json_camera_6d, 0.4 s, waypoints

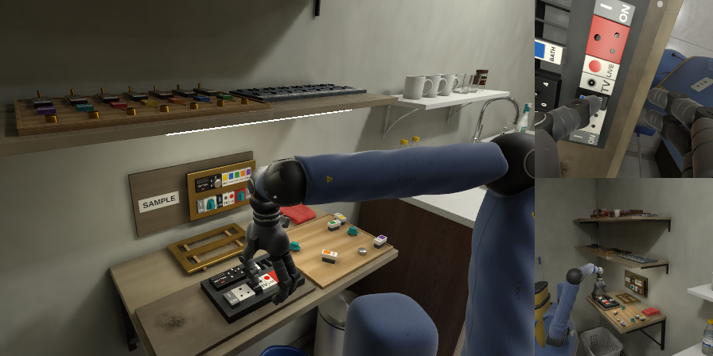R 0 259 766, 1 94 35, 77 22 -60, 58, tips 0 -41 175, 15 40 178, -15 39 178. Base. Camera 602, 2 -93 -38
{"arm": {"position": [0.000, 0.259, 0.766], "rotation": [0.641, -0.273, 0.717, 0.767, 0.220, -0.603], "gripper": 0.058, "thumb": [0.000, -0.041, 0.175], "index": [0.015, 0.040, 0.178], "middle": [-0.015, 0.039, 0.178]}, "base": [0.000, 0.000, 0.000]}

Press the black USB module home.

{"arm": {"position": [0.001, 0.280, 0.774], "rotation": [0.639, -0.274, 0.719, 0.768, 0.185, -0.613], "gripper": 0.059, "thumb": [0.000, -0.041, 0.178], "index": [0.015, 0.039, 0.178], "middle": [-0.015, 0.039, 0.178]}, "base": [0.000, 0.000, 0.000]}
